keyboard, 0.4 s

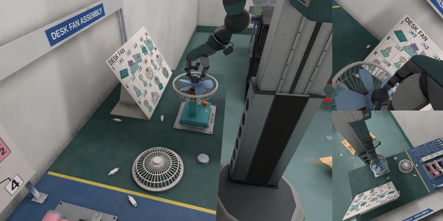R 98 407 701, -1 100 0, -95 -1 31, 13, tips 17 27 125, 15 67 126, 6 43 70. Base. Camera 608, -2 63 78, 100 4 0

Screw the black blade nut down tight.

> x5 thumb -19 8 0 index 18 -7 0
